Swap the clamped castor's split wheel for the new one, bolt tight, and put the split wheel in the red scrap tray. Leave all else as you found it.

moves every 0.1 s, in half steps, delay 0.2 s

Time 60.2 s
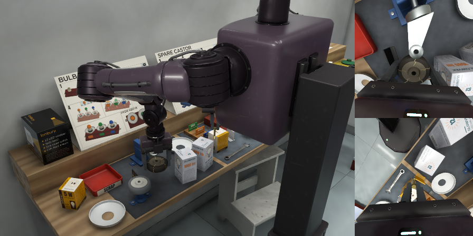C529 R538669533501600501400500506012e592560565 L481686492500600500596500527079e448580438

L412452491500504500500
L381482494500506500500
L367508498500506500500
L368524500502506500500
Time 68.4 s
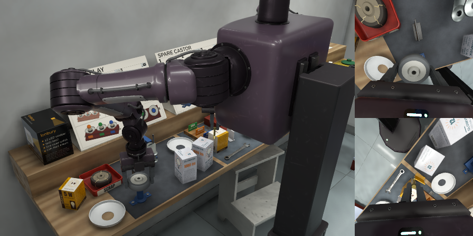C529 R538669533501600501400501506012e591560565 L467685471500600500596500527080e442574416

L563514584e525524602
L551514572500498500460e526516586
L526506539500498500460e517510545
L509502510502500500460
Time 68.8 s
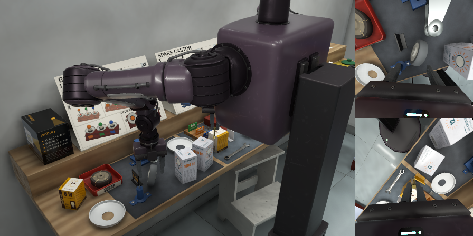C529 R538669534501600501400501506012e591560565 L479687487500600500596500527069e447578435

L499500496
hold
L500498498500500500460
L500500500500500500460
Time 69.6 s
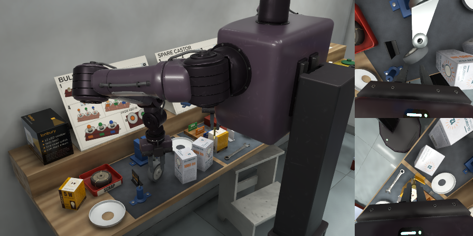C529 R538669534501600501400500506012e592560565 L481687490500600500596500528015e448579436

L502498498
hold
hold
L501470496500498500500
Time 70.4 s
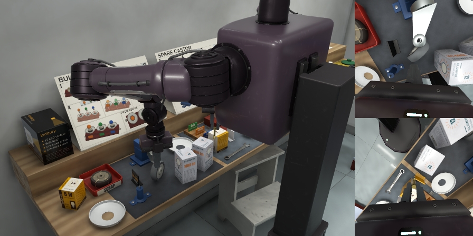C529 R538669533501600501400500506012e592560565 L481679491500600500591500541000e447576435

L499494532500412500540
L498496526500428500540
L499496516500450500540
L501496506500474500540
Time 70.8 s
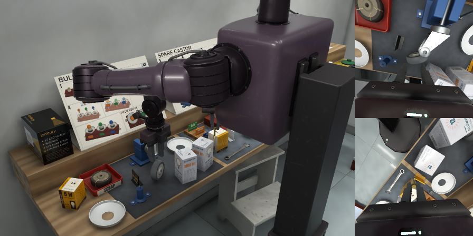C529 R538669534501600501400500506012e592560565 L481678497500600500556500583049e448580438

L500498500502492500527
hold
L500500498500500500500
hold
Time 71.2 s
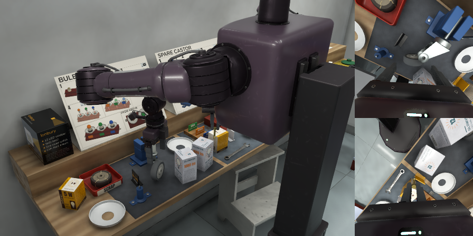C529 R538669533501600501400500506012e592560565 L480678499500600501541499591098e449581438

hold
hold
hold
L501498496
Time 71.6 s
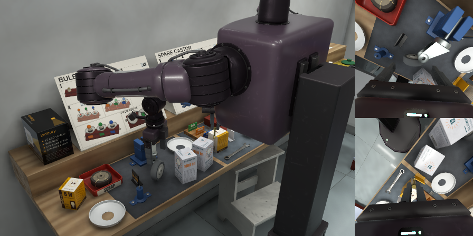C529 R538669534501600501400500506012e592560565 L480678499500600500541500591098e449581438

L501508496e503500507
L501528496e506506511
L500542498e509518510
L500550498
L501550496500500500497
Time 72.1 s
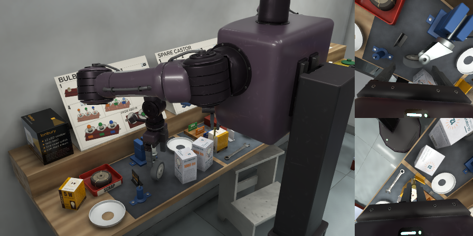C529 R538669534501600501400500506012e592560565 L480685499500600500541500591098e450583440

L501546496
L500540498
L500536498502502502496
L501526496
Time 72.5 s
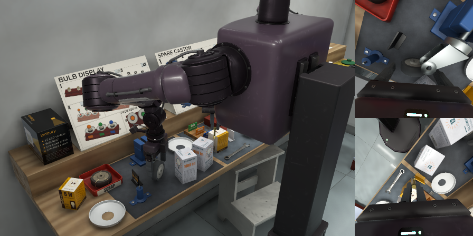C529 R538669534501600501400500506012e591560565 L480695499500600500541500591097e452588441

L501510496500500500500
L500500498
hold
L500498498502500500497
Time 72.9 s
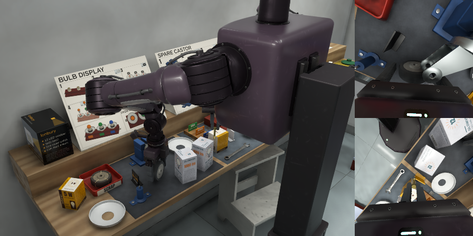C529 R538669534501600501400500506012e592560565 L480697499500600500541500591094e453590441

L500498498502500500496
L501498496500500500500
L501498496500500500497
hold
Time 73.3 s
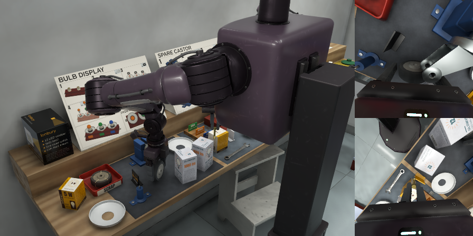C529 R538669534501600501400500506012e592560565 L480697499500600500541500591087e453590441

L500500498500500500497
hold
L500498498500500500497
L500498498
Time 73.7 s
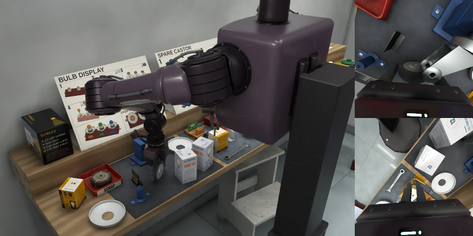C529 R538669534501600501400500506012e592560565 L480697499500600500541500591084e453590441

L500498498500500500497
hold
L501500496500500500497
hold
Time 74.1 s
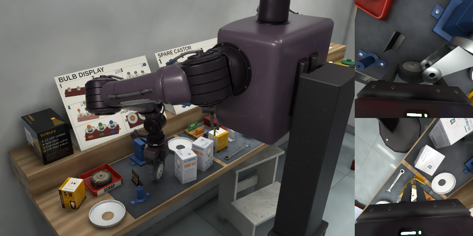C529 R538669534501600501400500506012e592560565 L480697499500600500541500591078e453590441

hold
L501500496500500500496
L501500496500500500509
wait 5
L505484485498504498500
L507472471494512497500
L510478465489526492500
L513492462482538485500
L513498462481542482500
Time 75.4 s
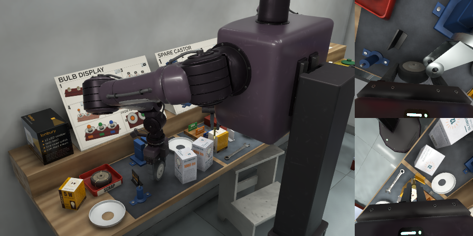C529 R538669534501600501400500506012e592560565 L481694495501600497547502588078e451588440

L513498462483542481500
L513498460483542479500
L513500462485540479500
L509510469489530484500
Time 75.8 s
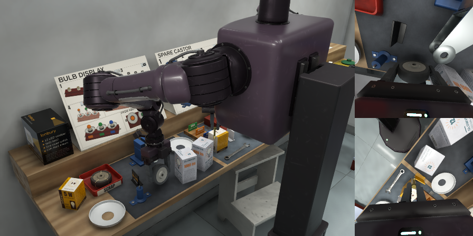C529 R538669534501600501400500506012e591560565 L484694487512598481573505568078e452587442

L505518481494520489500
L499516496503510496500
L492508509509502506500
L490504512513500508500
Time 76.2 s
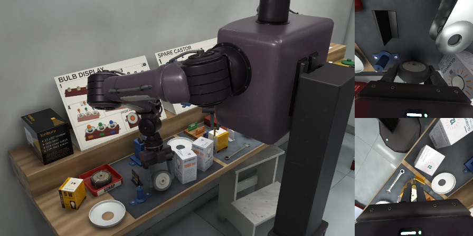C529 R538669534501600501400500506012e592560565 L485697482517595472586500551078e454588445

L489506514515500509500
L489508514515500509500
L490512512513500508500
L492514511513500508500
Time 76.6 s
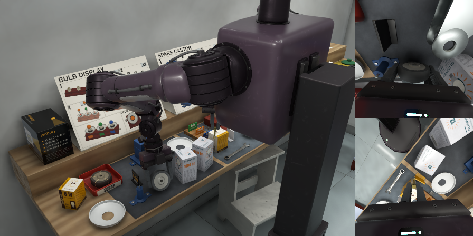C529 R538669533500600501400500506012e592560565 L483698486511598482586500551078e452587442

L494516511515500509500
L495516507513500508500e499502496
L495514507513498508500e499504496
L495512507515500509500e497504491
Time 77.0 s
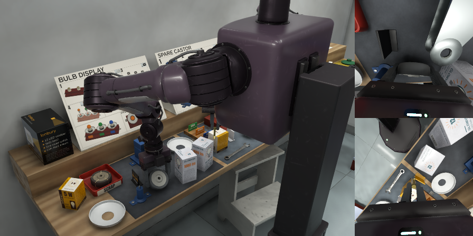C529 R538669534501600501400501506012e591560565 L481701489505599491586500551078e452588441

L495512505513500506500
L498508502509500506500
L500502498504500503500
hold
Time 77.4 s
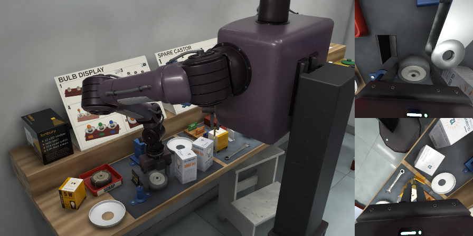C529 R538669534501600501400500506012e592560565 L480704490500600500586500551078e451589439

hold
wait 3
L498498498
hold
hold
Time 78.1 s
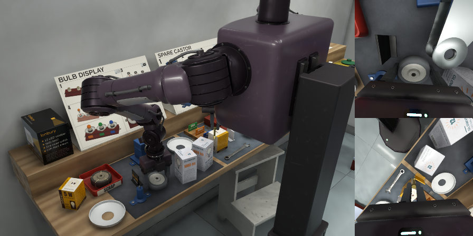C529 R538669534501600501400500506012e591560565 L480704490500600500586500551078e451589438

hold
L500498498500500500511
hold
hold
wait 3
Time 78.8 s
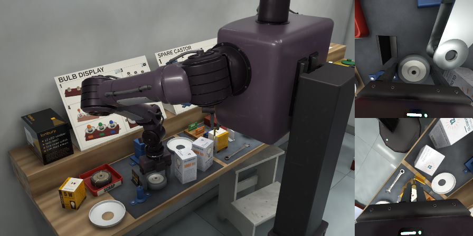C529 R538669534501600501400500506012e591560565 L480704490500600500586500551089e451589438

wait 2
L501500496500500500460
L501500496500500500460
L500500498500500500460
hold
L502498498500500500460
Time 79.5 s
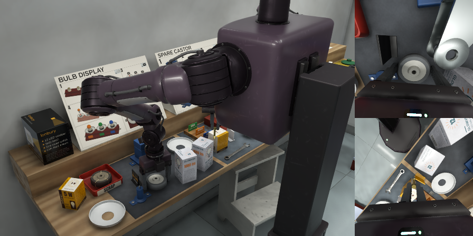C529 R538669534501600501400500506012e591560565 L480704490500600500586500551078e451589438

L502498498500500500490
L500498498502500500490
L500498498502500500490
L500498498500500500500
hold
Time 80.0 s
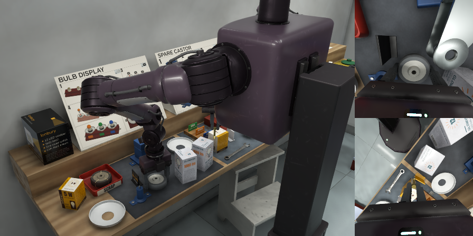C529 R538669534501600501400500506012e591560565 L480704490500600500586500551078e451589438

hold
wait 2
L501470496
L503440496500502500500
L507432495500518500500
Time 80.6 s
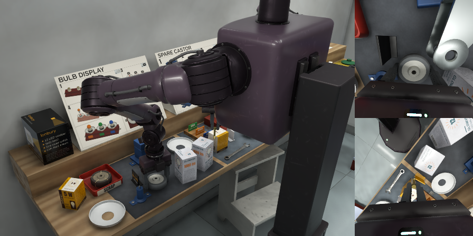C529 R538669534501600501400500506012e592560565 L480703490500600500586500551078e450587438

L513438496500534500500
L512456502500534500500
L507476509500528500500
L503490507500516500500
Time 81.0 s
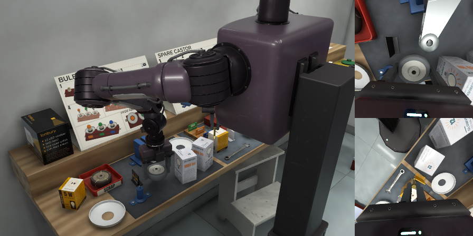C529 R538669533501600501400500506012e592560565 L482689490500600500594500534078e448580437

L502496502
hold
hold
L496498513
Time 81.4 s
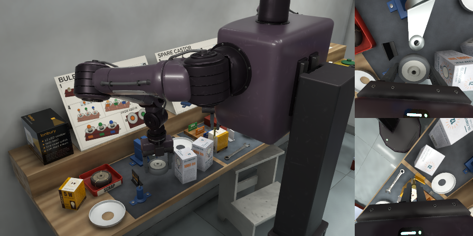C529 R538669534501600501400501506012e591560565 L482688492500600500596500527078e448579438

L491498531
L489498539
L492498537
L492498533
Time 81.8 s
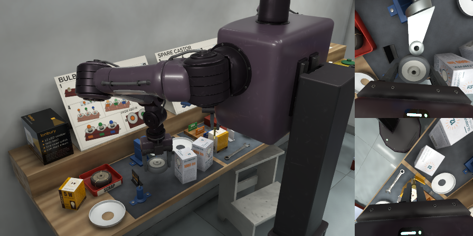C529 R538669533501600501400500506012e591560565 L480688496500600500596500527078e450579442

L492498525
L492498523
L491498531
L495500519
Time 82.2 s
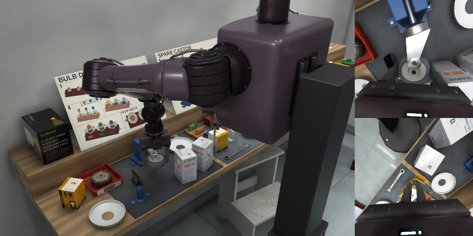C529 R538669533500600501400500506012e591560565 L479687503500600500596500527078e452579446

L496498511
hold
L500498498
hold
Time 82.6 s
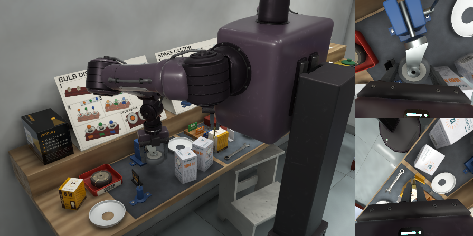C529 R538669534501600501400501506012e592560565 L478687507500600500596500527078e454579448

hold
L500500498500500500518
hold
hold
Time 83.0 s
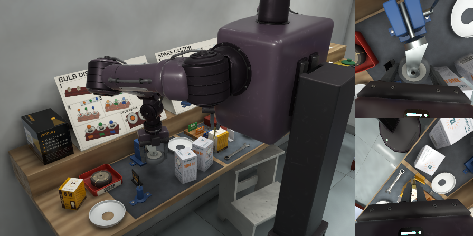C529 R538669534501600501400500506012e592560565 L478687507500600500596500527078e454579448

L501500496
hold
hold
L501496496
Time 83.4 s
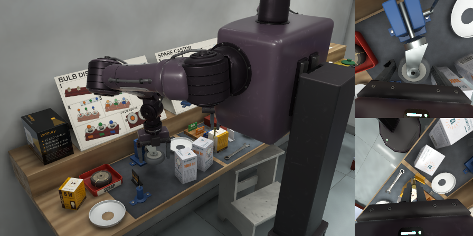C529 R538669534501600501400500506012e592560565 L478688507500600500596500527096e454580448

L500482498
R499494496 L500468498e497478504
R493474495 L500460498
R482454489500498500500 L497456493
R455446476500492500500 L479460466
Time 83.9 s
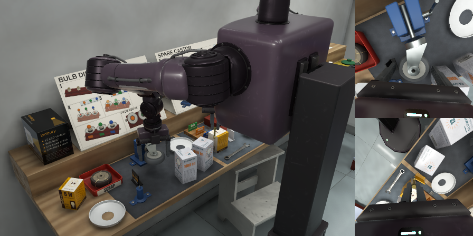C529 R537666533500600501400500506012e592559565 L478682507500600500596500527096e453576448

R425448463500488500500 L459468434
R403464453500486498500 L442476413500500500500
R393482449500486500500 L435482404
R393498449500484500500 L436486402
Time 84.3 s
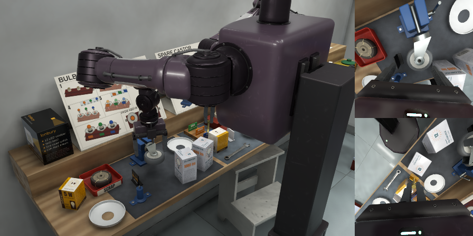C529 R523656527501600501400501498012e577554562 L470675496500600500596500527096e446570435

R399508452500484502500e398506454 L439486404
R401514453500484502500e404508447 L441486405
R402520455500484502500 L441488405
R404526455500486502500 L441490405
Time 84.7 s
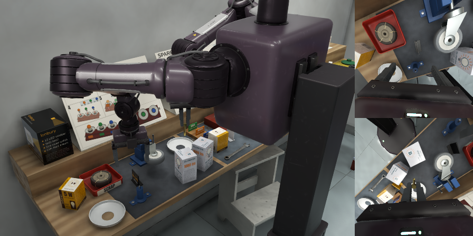C529 R502657518501600501401501487012e554555552 L457672477500600500596500527096e441566411

R411530461500488502500 L439490404e514486409
R434530470500490502500 L441490407
R460524483500494502500 L445490416
R485512495 L460492434e518514442
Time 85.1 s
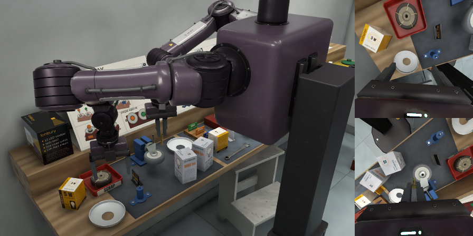C529 R481663508501600500403501477012e538561539 L442670456500600501596500527096e444564389

L475494457
R506500503500500502500 L490498478
hold
L502498500
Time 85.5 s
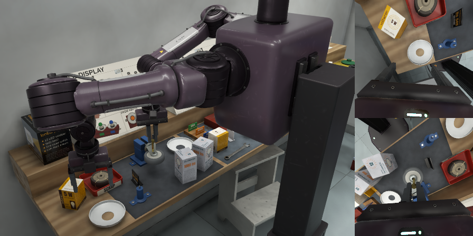C529 R477666507500600500403500475012e536562537 L434669443500600500596500527096e448566379

R502498500
hold
hold
hold
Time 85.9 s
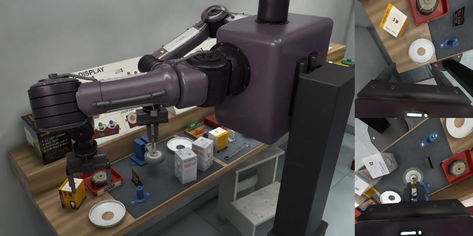C529 R477666507500600500403500475012e536562537 L434669443500600500596500527096e448566379

hold
R506498503 L504498503
R508498503 L506498503
R508500503
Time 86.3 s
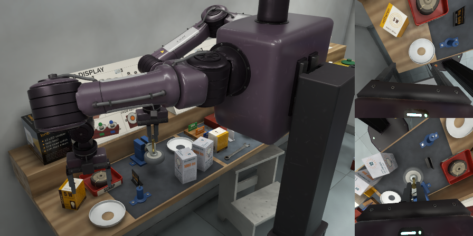C529 R477666507500600500403500475012e537562537 L434669444500600500596500527096e448566379

hold
hold
hold
R502500498
R502506498
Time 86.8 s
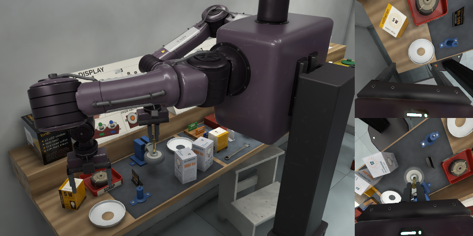C529 R478666508500600500403500475012e537562538 L434669444500600500596500527096e448566379

R502510500500498500500
R504510501
R504510499500500500500
R504510499
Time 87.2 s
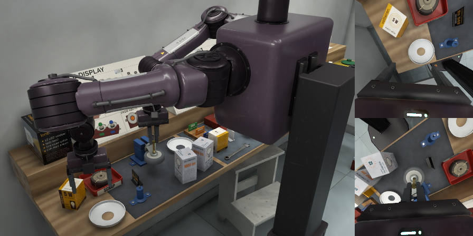C529 R478669508500600500403500475012e536563537 L434669444500600500596500527096e448566379

R504510501
R504508501
R504508501
R504510501
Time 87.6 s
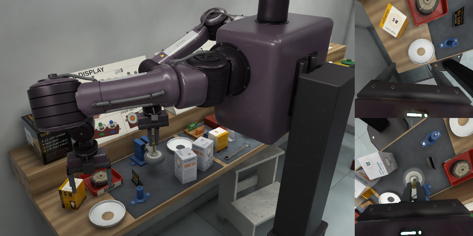C529 R477671508500600500403500475012e536565537 L434669444500600500596500527096e448566379

R504510501
R504510501
R504510501
R504510501
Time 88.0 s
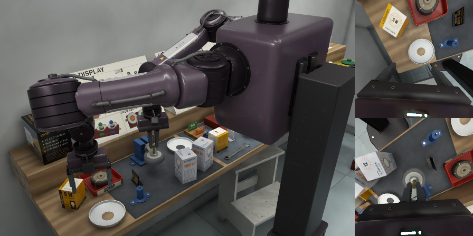C529 R477674508500600500403500475012e536566536 L434669444500600500596500527096e448566379

R504510501
R504508501
R504508501
R506510501
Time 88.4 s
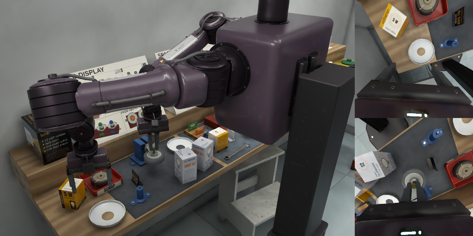C529 R477676508500600500403500475012e535568536 L434669444500600500596500527096e448566379

R506510501
R504508501
hold
hold
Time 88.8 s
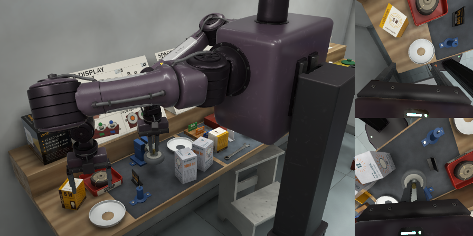C529 R477678507500600500403500475012e535569535 L434669444500600500596500527096e448566379

R506500503500550500500
R506500503500598500500
R506500503500614500500
R506500503500616500500 L504496501
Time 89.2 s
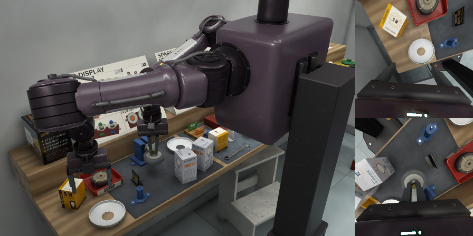C529 R477678507500600500401500510012e536572537 L434669444500600500596500527096e448566379

R508500501500618500500
R508500501500618500500
R508500501500618498500
R508500501498618498500
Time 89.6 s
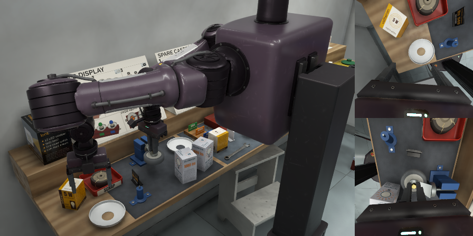C529 R477678508500600500445500583012e539580538 L434669444500600500596500527096e448566379

R510500500498618500500e504526499
R510500500500618500500e500512498
R510500500500616498500e495504493
R509500497498616498500e495502493
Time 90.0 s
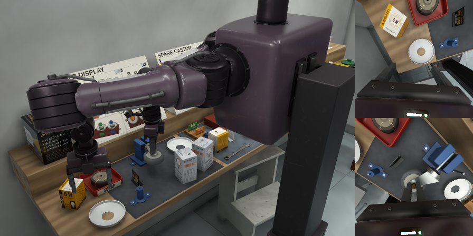C529 R477678508499600500530500595012e540585539 L434669444500600500596500527096e448566379

R509500497498618498500e499500496
R509500497498618498500e497496495
R509500497498616500500e497504495
R507500495498616500500e499506496
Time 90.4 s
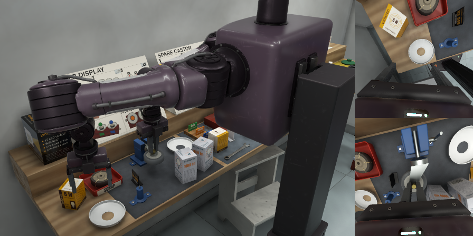C529 R477678508500600500596500527012e540584539 L434669444500600500596500527096e448566379

R507500495498618500500e495504493
R507500495498618500500e493504493
R505500497498616500500e495500495
R505500497498616500500e497502495
